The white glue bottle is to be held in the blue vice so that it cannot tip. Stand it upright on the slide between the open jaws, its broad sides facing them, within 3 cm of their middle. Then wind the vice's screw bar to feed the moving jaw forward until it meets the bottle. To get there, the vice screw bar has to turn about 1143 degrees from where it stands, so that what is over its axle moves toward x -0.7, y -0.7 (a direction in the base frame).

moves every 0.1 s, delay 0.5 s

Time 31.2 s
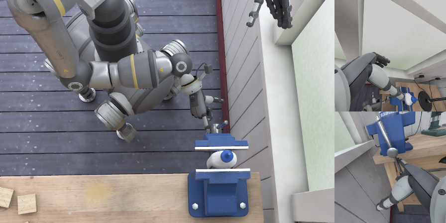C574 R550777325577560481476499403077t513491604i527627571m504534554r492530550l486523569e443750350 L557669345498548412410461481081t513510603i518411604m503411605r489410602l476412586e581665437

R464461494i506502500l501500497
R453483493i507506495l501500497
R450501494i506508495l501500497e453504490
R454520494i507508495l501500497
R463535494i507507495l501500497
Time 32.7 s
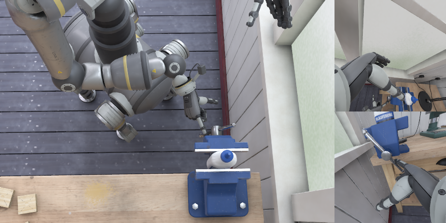C574 R544777323578560481477499403075t513491604i532623577m504534554r492532549l486524559e437750348 L557670345498548412410461481081t513510603i518411604m503411605r489410602l476412586e581665437

R511488500i504494508e509496494
R507491500i506495507l501501498
R501498500l500501498
R496505500i506498503l500501498
R495506500i507502498l500501498
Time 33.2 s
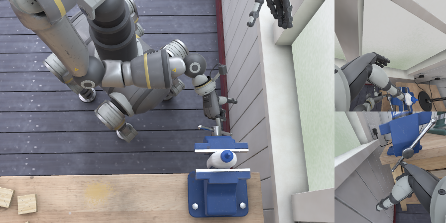C574 R557773324578560482477501403074t513491604i515622579m504534554r492532549l485525555e449748350 L557669345498548412410461481081t513510603i518411604m503411605r489410602l476412586e581665437

Ri504502497l500501498
Ri501503497l500501498
Ri499503497
R500499500i499503497l501501498
R504495501i499503497l501501498
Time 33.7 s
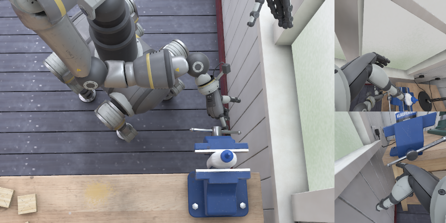C574 R557773324578560483478501402072t513491604i522618585m504534554r492532549l484527552e449748349 L557669345498548412410461481081t513510603i518411604m503411605r489410602l476412586e581665437

R508489502l500501498
R509479502i500502497l500501499
R507468501i506502497l500502499
R498459499i507502497l500502499e502497492
R487457497i507502497l500502499e494499489
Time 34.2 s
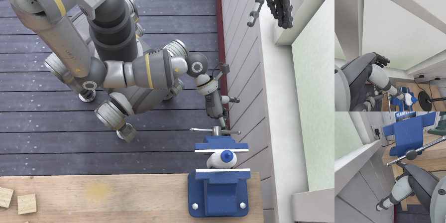C574 R558772324578561483478500402074t513491604i523621581m504534554r492532549l484528549e450748349 L557669345498548412410461481081t513510603i518411604m503411605r489410602l476412586e581665437

R474463496i507503496l500501498e483502490
R464473495i507506494l500501498e473504491
R459487495i507506494
R459500495i507506494
R465510496i505506493
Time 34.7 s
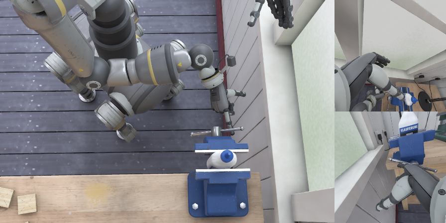C574 R558758325578560484479502402071t513491604i515615586m504534554r492532549l483530547e451747347 L557669345498548412410461481081t513510603i518411604m503411605r489410602l476412586e581665437

R472516497i499506493
R481517499i494506493
R487516499i494506494e484499498
R491513499i494503498e489499498
R494509499i493500500
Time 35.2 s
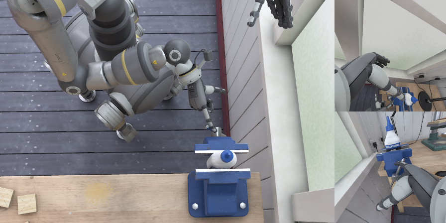C574 R539753324578561484479500402072t513491604i529618583m504534554r492532549l482531546e435749345 L557669345498548412410461481081t513510603i518411604m503411605r489410602l476412586e581665437

R500500500i493498502
R503492500i493498502
R503492500i494496504
Ri501498502
Ri504500501
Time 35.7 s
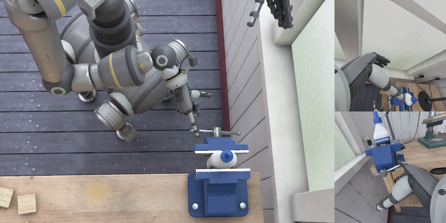C574 R533760323578561483479500402075t513491604i525623579m504534554r492532549l482531546e427749345 L557670345498548412410461481081t513510603i518411604m503411605r489410602l476412586e581665437

Ri505501499
R501499502
R502498510
R503497520
R503498529
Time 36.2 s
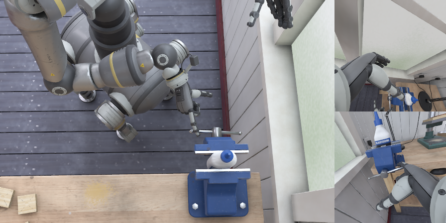C574 R534758323578561483479500402073t513491604i520620582m504534554r492532549l482531546e428749345 L557669345498548412410461481081t513510603i518411604m503411605r489410602l476412586e581665437

R502498533e506504517
R500499532e504503515
R500499528
R500500526
R500500523
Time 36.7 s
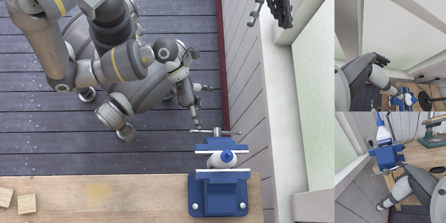C574 R535757331578561483479500402073t513491604i523620582m504534554r492532549l482531546e430751350 L557669345498548412410461481081t513510603i518411604m503411605r489410602l476412586e581665437

R500500514
R500500504
hold
hold
hold
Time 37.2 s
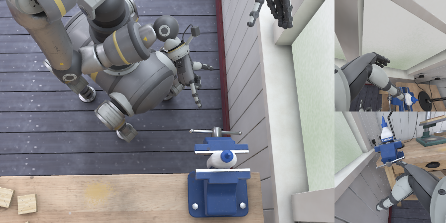C574 R535756347578561483478500402073t513491604i523620581m504534554r492532549l482531546e432752358 L557669345498548412410461481081t513510603i518411604m503411605r489410602l476412586e581665437

R500500500
hold
hold
hold
hold
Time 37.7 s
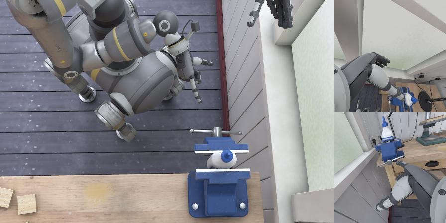C574 R535756348578561483479500402073t513491604i523620581m504534554r492532549l482531546e432752359 L557669345498548412410461481081t513510603i518411604m503411605r489410602l476412586e581665437

hold
hold
hold
hold
hold
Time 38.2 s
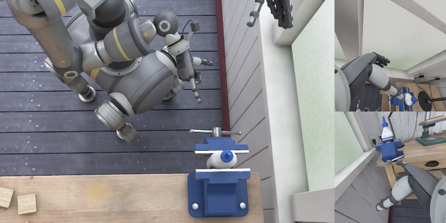C574 R535756348578561483479500402073t513491604i523620581m504534554r492532549l482531546e432752359 L557669345498548412410461481081t513510603i518411604m503411605r489410602l476412586e581665437

done
